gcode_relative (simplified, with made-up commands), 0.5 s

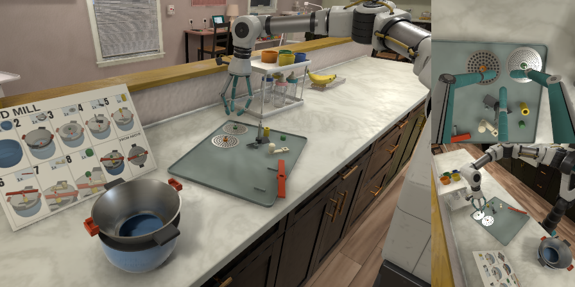R 678 -290 108, 10 3 -99, -17 -99 -4, 30, tips 0 -22 200, 18 11 200, -19 11 200. Base. Camera 24 437 504, 63 -61 -48, -69 -72 2

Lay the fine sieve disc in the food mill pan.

G91 G1 X19.5 Y-30.2 Z-40.8 A-0.7 B2.6 C0.2 S29.7
